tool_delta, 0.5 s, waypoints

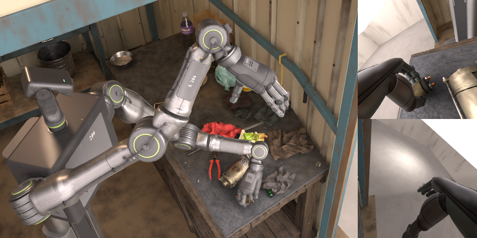R 112 851 913, 0 100 0, 94 0 -33, 114, tips 18 -13 147, 25 124 148, 5 125 149, -15 125 145, -33 123 122. L 91 1692 1187, 0 100 -1, 52 0 86, 39, tips 18 -24 148, 28 -81 149, 7 -81 149, -12 -51 67, -26 -49 60. Camera 1727, -9 70 71, 99 13 0

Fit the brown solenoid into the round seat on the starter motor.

R500499500500500500500 L516512424499499473485t502471493i498516496m500514495r500500500l501501501
